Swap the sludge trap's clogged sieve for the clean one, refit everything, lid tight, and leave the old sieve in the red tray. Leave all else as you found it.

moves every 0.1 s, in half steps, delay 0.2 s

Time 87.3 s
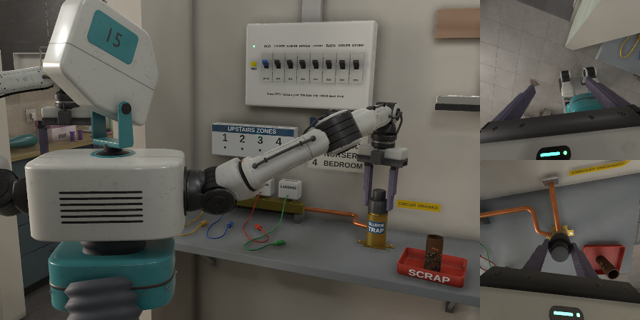C512 R602598552500600500571500429055e557535492 L383573554500600500600500508128e318522520

R501500502500610500500
R501500502500610500500
R500500500500608500500e483474514
R502500499500608500500
R502500499500610500500
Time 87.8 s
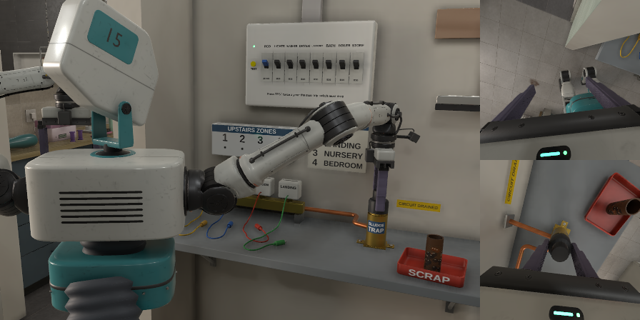C512 R602598552500600500475500403055e554530494 L383573554500600500600500508128e318522520

R500500500500610500500
R500500500500608500500e497494505
R500500500500608500500
R502500499500604500500
R502500499500584500500
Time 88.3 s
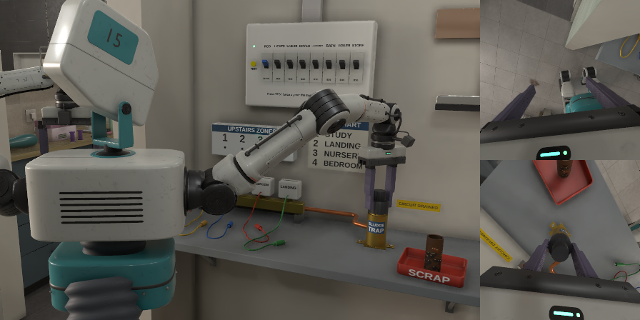C512 R602598552500600500402500482055e550525498 L383573554500600500600500508128e318522520

R500500500500558500500
R500500500500530500500
hold
hold
R500500500500500500512
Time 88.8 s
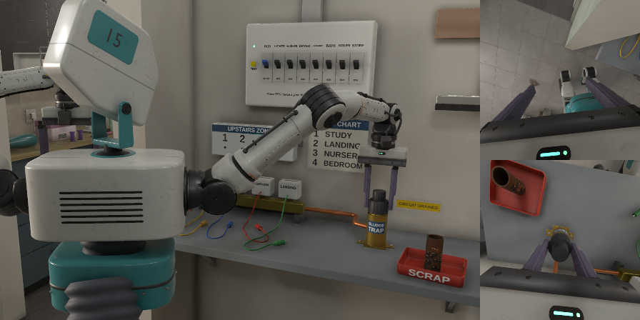C512 R602598552500600500408500539055e549522500 L383573554500600500600500508128e318522520

R500500500500498500500
hold
R500500500500494500500
R500500500500472500500
R500500500500444500500e506510489
R500500500500418500500
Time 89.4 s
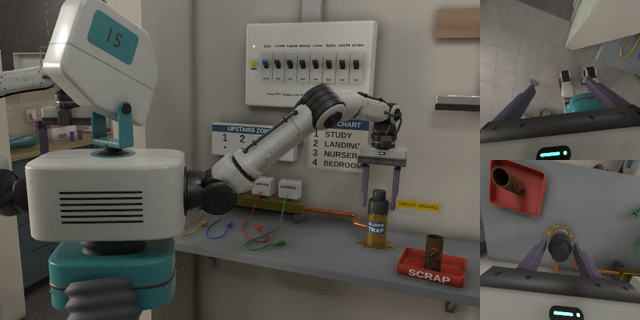C512 R602598552500600500407500537067e549522500 L383573554500600500600500508128e318522520

R500500500500400500500
R500500500500392500500e517522483
R500500500500392500500
R500500500500392500500
R500502500500392500500e514524488
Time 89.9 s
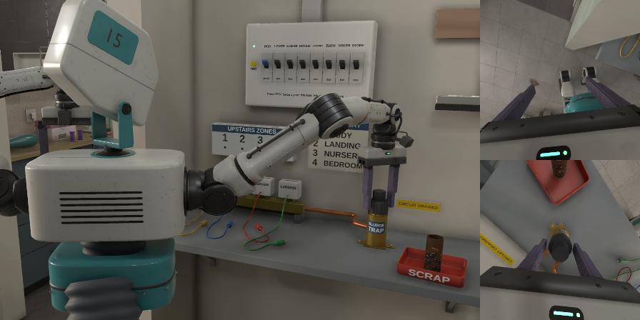C512 R602598552500600500413500451067e553529495 L383573554500600500600500508128e318522520

R500500500500392500500
R499500498498390501500
R500500500500390500500e513522494
R501500502500392500500
R500500500500392500500
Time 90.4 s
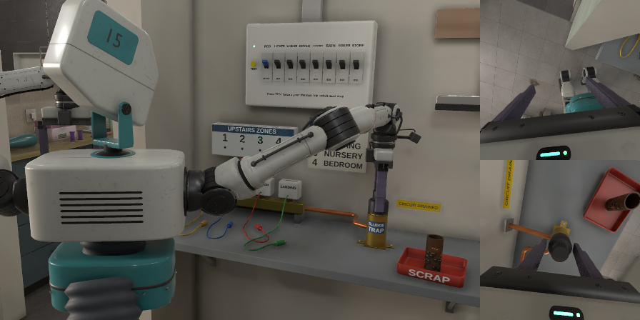C512 R602598552500600500488500401067e556534492 L383573554500600500600500508128e318522520

R500502500500392500500e507518496
R500500500500392500500
R499500498499392498500
R500500500500392500500
R500500500500390500500e507514499
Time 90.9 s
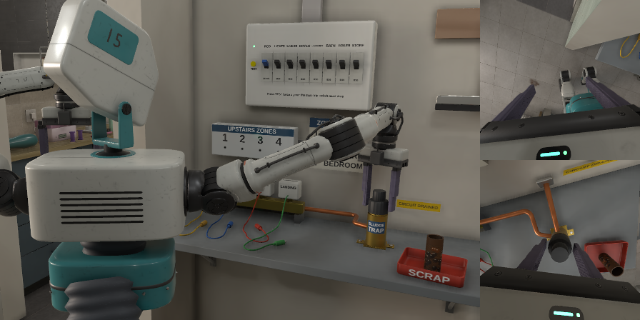C512 R602598552500600500585501447067e560541491 L383573554500600500600500508128e318522520

R500500500500390500500
R500500500500392500500
R500500500500392500500
R500500500500392500500
R500500500500392500500e502510499
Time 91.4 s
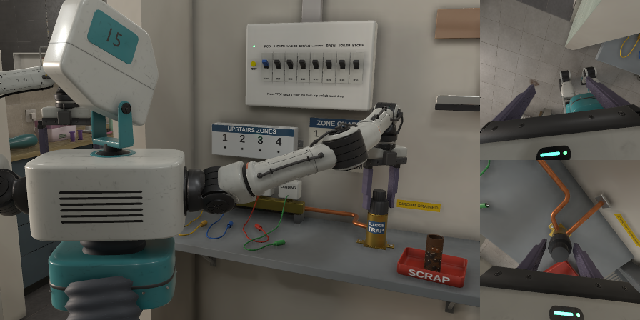C512 R602598552499600500593501537067e561545491 L383573554500600500600500508128e318522520

R500500500502392499500
R500500500502390499500
R500500500500390500500
R500502500500392500500e503504503
R500500500500396500460
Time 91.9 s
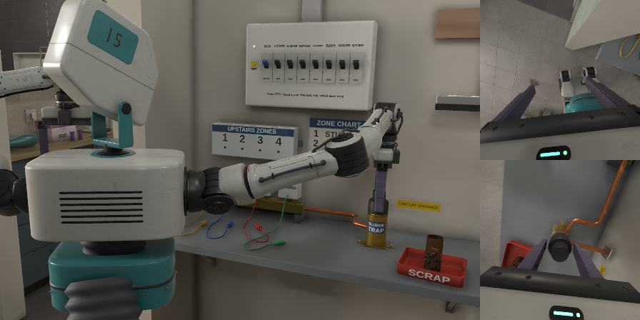C512 R602598552500600500505500600067e563550491 L383573554500600500600500508128e318522520

R500498500500416500460
R500500500500442500460
R500500500500470500500
R500500500500496500490
R500500500500526500490
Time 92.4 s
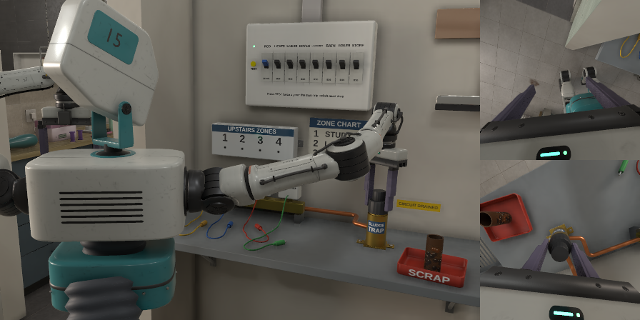C512 R602598552500600500437500578054e563551491 L383573554500600500600500508128e318522520

R500502500500556500490
R500502500500582500500
R500502500499600498500
R500502500500608500500e495484497
R500502500500610500500
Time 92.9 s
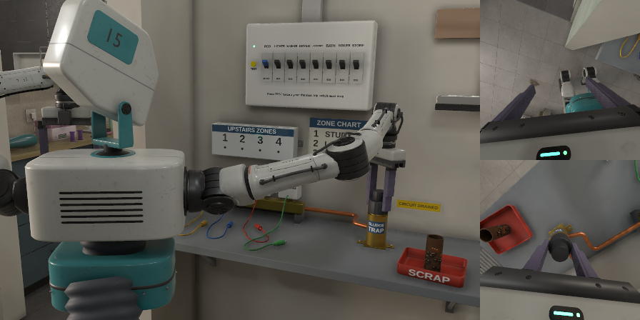C512 R602598552500600500477500597054e563550491 L383573554500600500600500508128e318522520

R500502500499608498500
R500502500500608500500
R500502500500610500500
R500502500498610501500e494482502
R500502500498608501500
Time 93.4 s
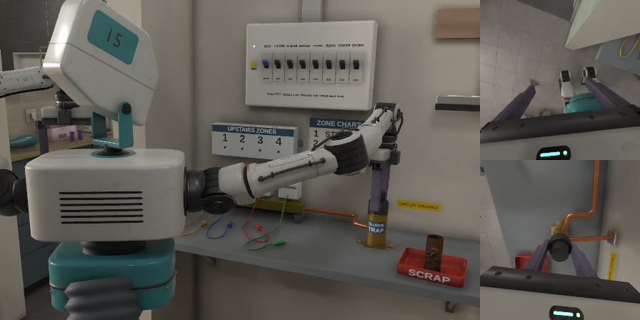C512 R602598552500600500564500577054e562547490 L383573554500600500600500508128e318522520

R500502500498608501500
R500502500498610501500
R500502500498610501500e493482504
R500502500498608501500
R500502500498608501500
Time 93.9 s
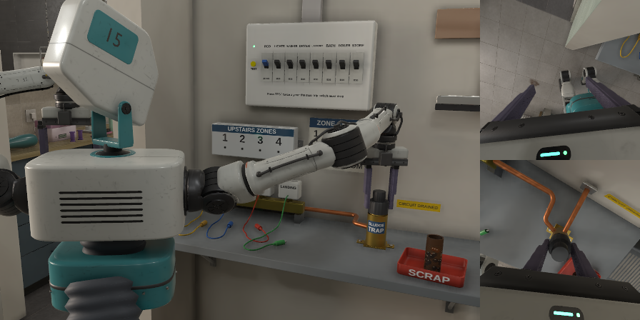C512 R602598552500600500596500473054e560542490 L383573554500600500600500508128e318522520

R500502500500610500500e491480505
R500502500501610502500
R500502500501608502500
R500502500501608502500e489476509
R500502500501610502500
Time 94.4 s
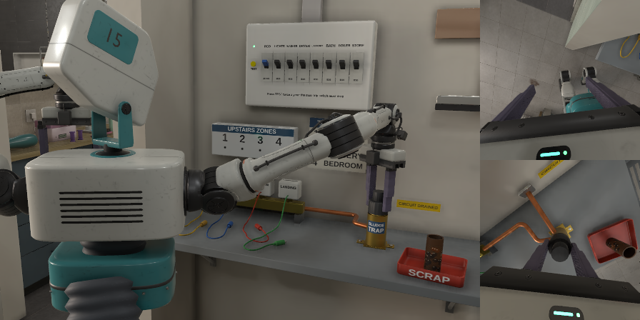C512 R602598552501600500536500407054e558537491 L383573554500600500600500508128e318522520

R500502500501610502500
R500502500501608502500
R500502500500608500500e486476512
R500502500500610500500
R500502500500610500500e483474514
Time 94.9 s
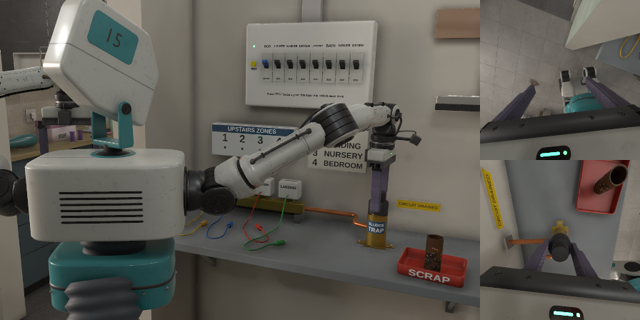C512 R602599552500600500438500421054e555531494 L383573554500600500600500508128e318522520

R500502500500608500500
R500502500500604500500
R500502500500584500500e485480516
R500502500500558500500
R500502500500530500500
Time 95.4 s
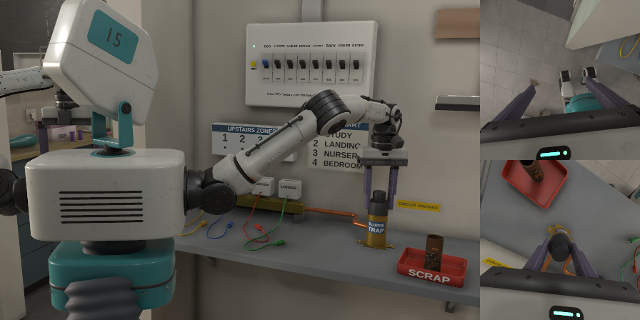C512 R602599552500600500401500512054e551525498 L383573554500600500600500508128e318522520

hold
hold
R500502500500498500513
hold
R500502500500496500500
R500502500500492500500
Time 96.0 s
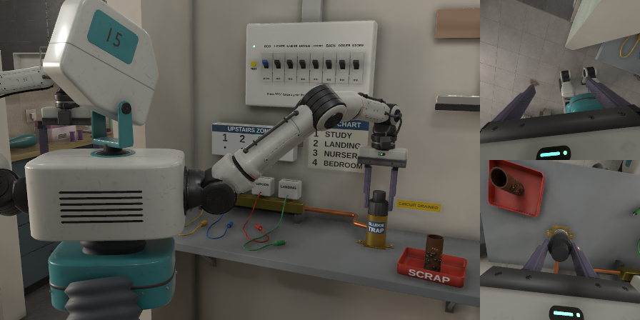C512 R602599552500600500408500539054e549523500 L383573554500600500600500508128e318522520

R500500500502470499500
R500498500502444499500
R500498500500420500500
R501500502500402500500e514522488
R501500502500396500500
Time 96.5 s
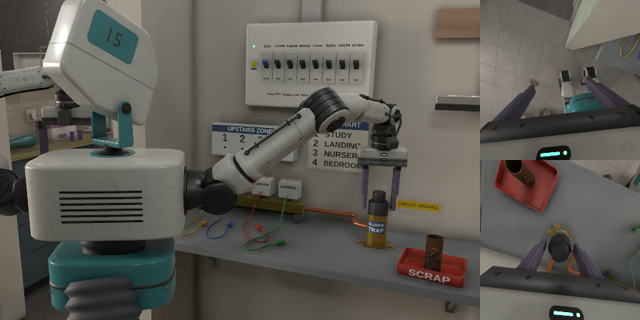C512 R602599552500600500400500510067e550524498 L383573554500600500600500508128e318522520

R500500500500396500500
R500500500500394500500
R499502498500394500500e513520491
R500500500500394500500
R500500500500394500500
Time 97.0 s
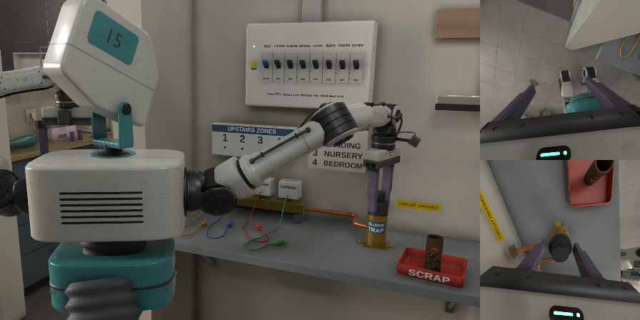C512 R602599552500600501446501416067e555532493 L383573554500600500600500508128e318522519

R500500500500394500500
R500500500500394500500e510516496
R500500500499396498500
R500500500499396498500
R500500500500394500500
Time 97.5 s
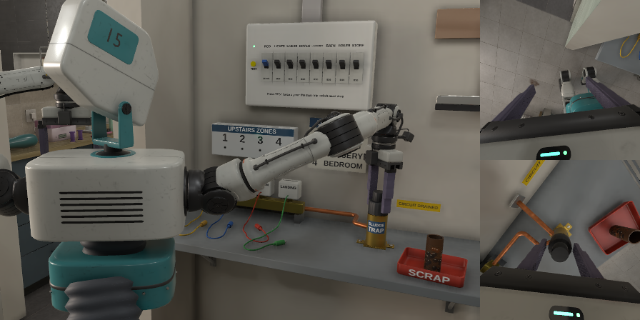C512 R602599552500600500533500405067e558537491 L383573554500600500600500508128e318522520

R500500500500394500500
R500500500500394500500e506514500
R500502500500394500500
R500500500500394500500
R500500500500394500500
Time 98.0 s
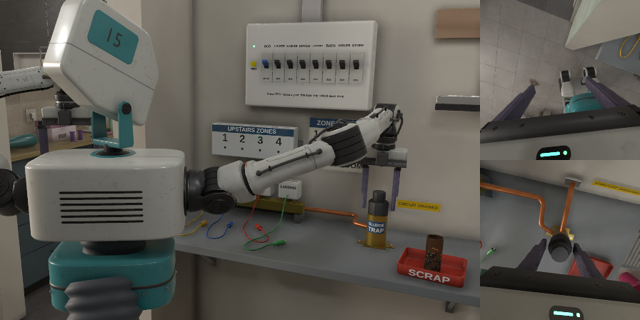C512 R602599552500600500597500477067e560542491 L383573554500600500600500508128e318522520

R500500500500396500500e503510500
R500500500500394500500
R500500500500394500500
R500500500502398499460
R500500500502420499460
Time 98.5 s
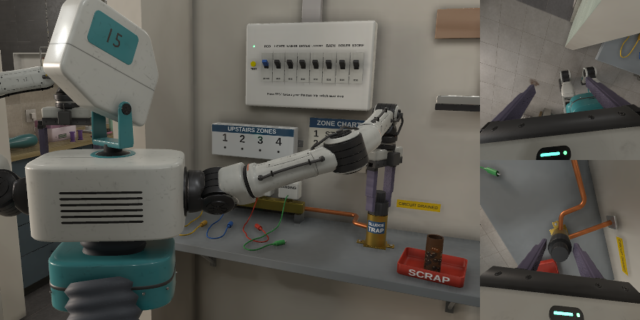C512 R602599552499600500564501577067e562547491 L383573554500600500600500508128e318522520

R500500500499444498460
R500500500500470500500
R500502500500496500460
R500502500500526500490
R500502500500554500490e496488498
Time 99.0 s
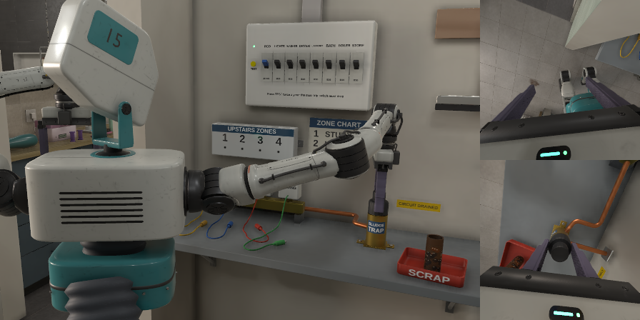C512 R602599552500600500524500597055e563549491 L383573554500600500600500508128e318522520

R500502500500580500490
R500502500500596500500
R500502500500602500500
R500502500500604500500
R500502500500604500500e494480502
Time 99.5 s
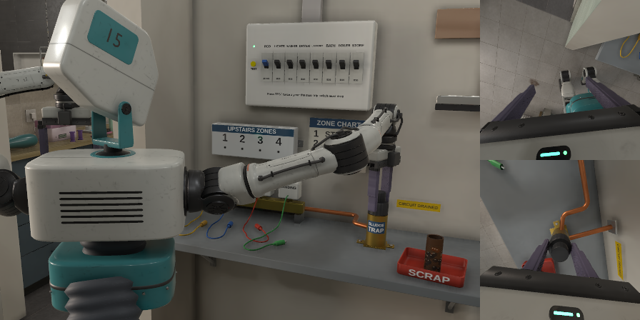C512 R602599552500600500579500562055e562547491 L383573554500600500600500508128e318522520

R500502500500604500500
R500502500500604500500
R500502500500604500500
R500502500500604500500
R500502500500604500500e493480504
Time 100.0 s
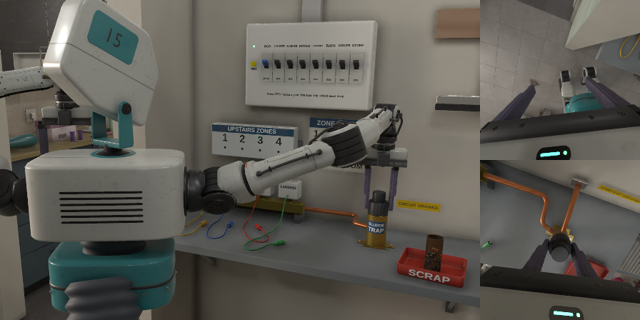C512 R602599552500600500595500468055e560543490 L383573554500600500600500508128e318522520

R500502500500606500500
R500502500500606500500
R500502500500604500500e490478506
R500502500500604500500
R500502500500604500500
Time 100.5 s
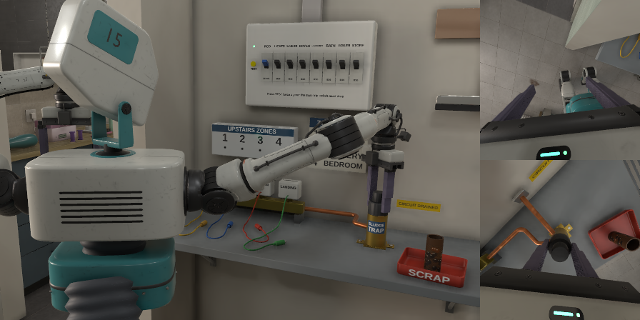C512 R602599552500600500524500403055e558538491 L383573554500600500600500508128e318522520

R500502500500604500500e489478509
R500502500500604500500
R500502500500600500500
R500502500500580500500e488480510
R500502500500556500500
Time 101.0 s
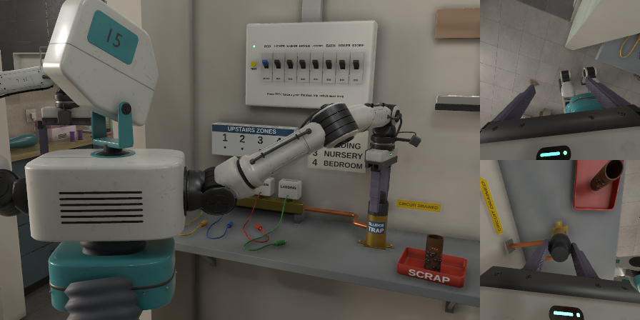C512 R602599552500600500432500426055e555532493 L383573554500600500600500508128e318522520

R500502500500528500500
hold
R500502500500502500500
hold
hold
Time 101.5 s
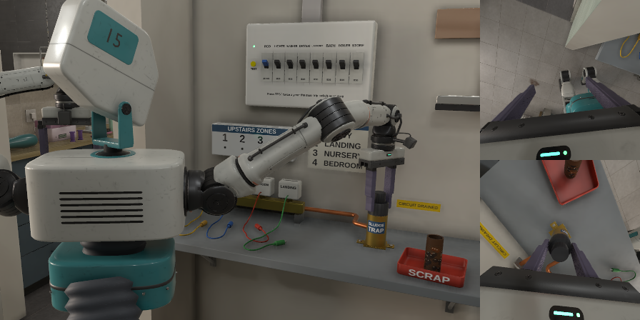C512 R602599552500600500411500454055e553529495 L383573554500600500600500508128e318522520

R500500500500500500512
R500500500500498500500
hold
R500500500500494500500
R500500500500480500500
R501500502500462500500
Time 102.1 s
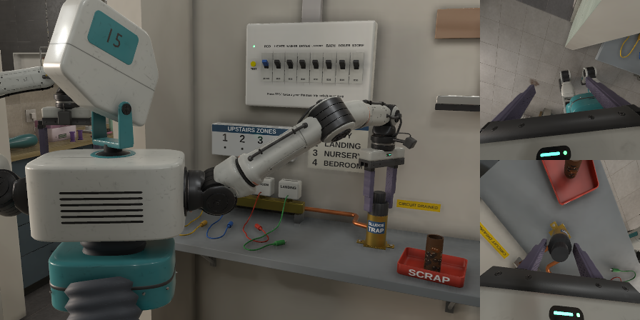C512 R602599552500600500412500453067e553529495 L383573554500600500600500508128e318522520

R500500500500444500500
R500500500500432500500
R500500500500428500500e509514495
R500500500500430500460
R500500500500444500460
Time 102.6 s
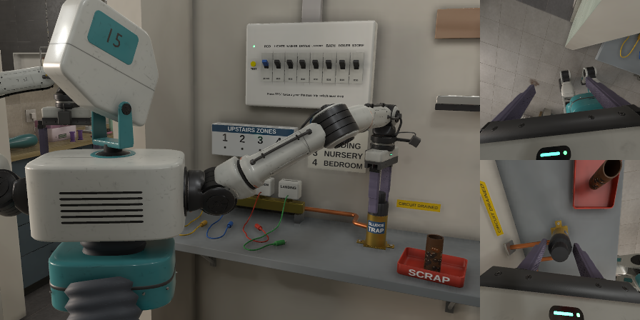C512 R602599552500600500443500418067e555532493 L383573554500600500600500508128e318522520

R500500500500462500460
R500500500500480500500
R500500500500496500460
R500500500500518500490
R500500500500538500490
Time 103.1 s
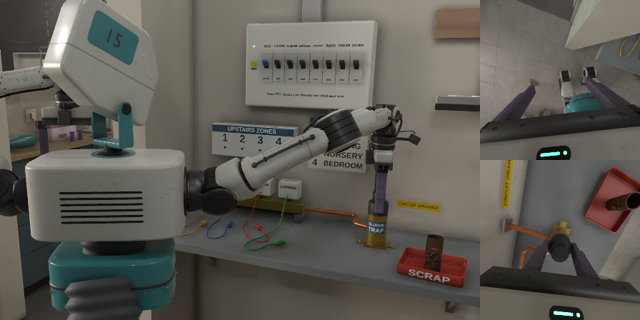C512 R602599552500600500478500403055e557535492 L383573554500600500600500508128e318522520

R500500500500558500490e491482508
R500500500500570500500
R500500500500576500500
R502500499500578500500
R502500499500566500500
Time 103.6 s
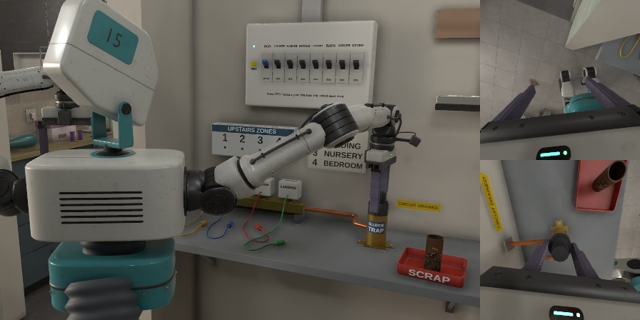C512 R602599552500600500433500426056e555531494 L383573554500600500600500508128e318522519

R500500500500546500500
R500500500500526500500
hold
hold
R502500499500510500528
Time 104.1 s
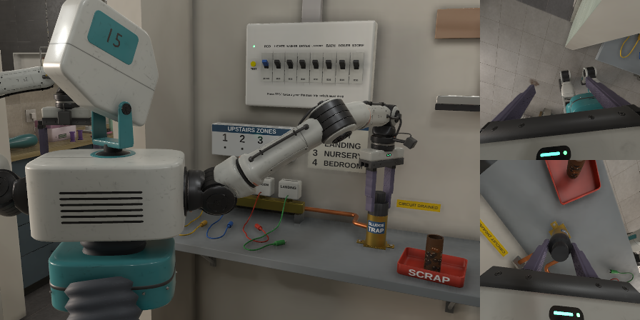C512 R602599552500600500413500450054e554530494 L383573554500600500600500508128e318522519

hold
hold
hold
hold
hold
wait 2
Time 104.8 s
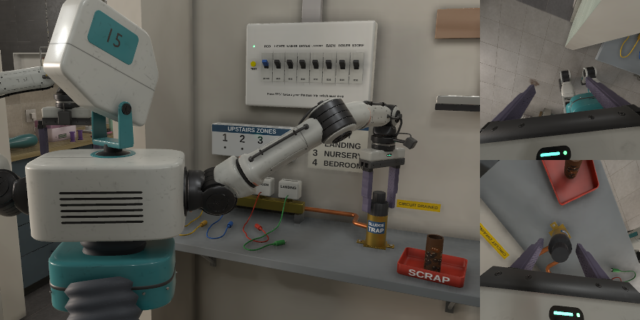C512 R602599552500600500411500454082e554530495 L383573554500600500600500508128e318522520

R498488501500494500500
R500474500500488500500
R500458500500480500500e494490505
R500448497500472500500e492488507
R501444489500468500500e492490499
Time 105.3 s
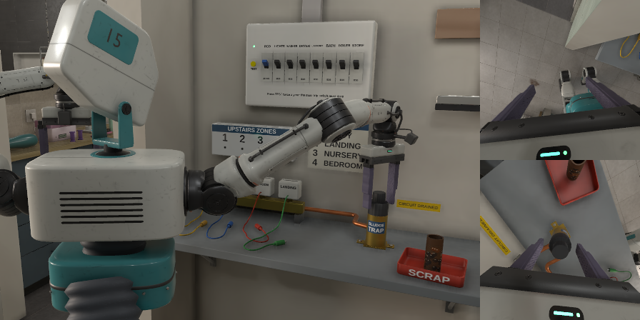C512 R602595552500600500414500449082e554529495 L383573554500600500600500508128e318522520

R502446477500468500500e494492490
R504454456500470500500e493492474
R507462438500470500500e491494460
R508468427500470500500e492498454
R508474427500474500500e490500455
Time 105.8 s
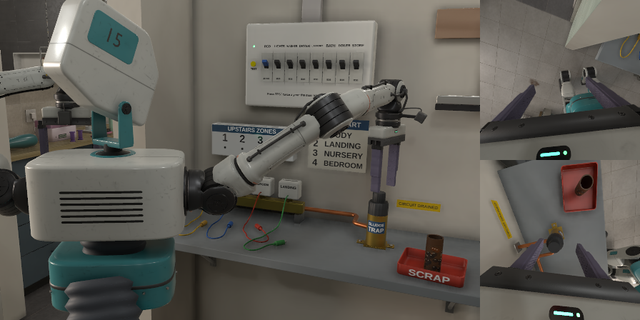C512 R603580543501600500435501424082e551526490 L383573554500600500600500508128e318522520

R505482442498480501500
R503486460498486501500
R501494480
hold
R500500500
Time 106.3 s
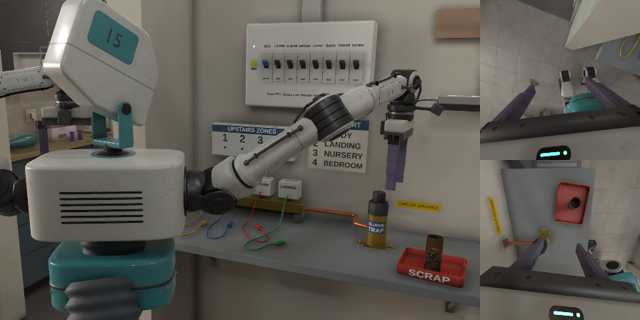C512 R604576529500600501449500414082e549527482 L383573554500600500600500508128e318522519

hold
hold
hold
hold
hold
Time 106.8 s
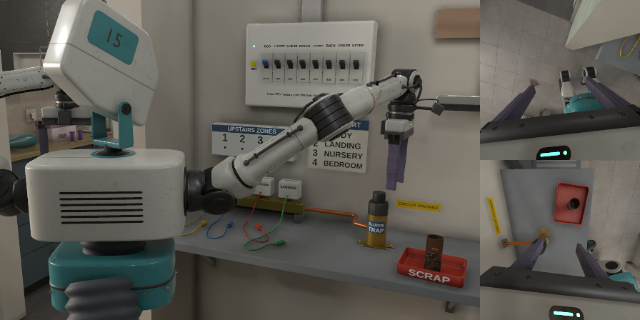C512 R604576529500600500449500414082e549527482 L383573554500600500600500508128e318522520

hold
hold
hold
hold
hold
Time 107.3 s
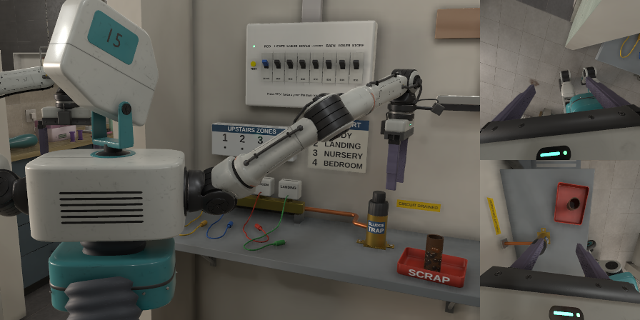C512 R604576529500600500449500414082e549527482 L383573554500600500600500508128e318522520

done
